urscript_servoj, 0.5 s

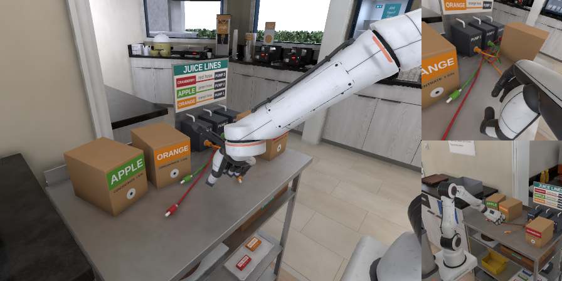R joints -20 5 128 -77 50 133, 595 46 65, 39 12 -91, 33 -94 1, 14, tips 25 42 154, 24 92 157, 9 62 105, -14 57 94, -30 55 85. Torso joints 466. Base. Camera 172 521 504, 62 -66 -44, -72 -69 2
servoj([-0.3434, 0.0835, 2.2399, -1.3395, 0.8794, 2.3143])
rq_move(228)
set_thumb([0.025, 0.042, 0.154])
set_index([0.024, 0.092, 0.157])
set_middle([0.009, 0.062, 0.105])
set_ring([-0.014, 0.057, 0.094])
set_little([-0.030, 0.055, 0.085])
set_torso([0.466])
set_base([0.000, 0.000, 0.0000])

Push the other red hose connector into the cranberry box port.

servoj([-0.1681, 0.0227, 2.3292, -1.6036, 0.1969, 2.3403])
set_thumb([0.024, 0.041, 0.154])
set_index([0.024, 0.092, 0.156])
set_base([0.000, 0.000, 0.0001])
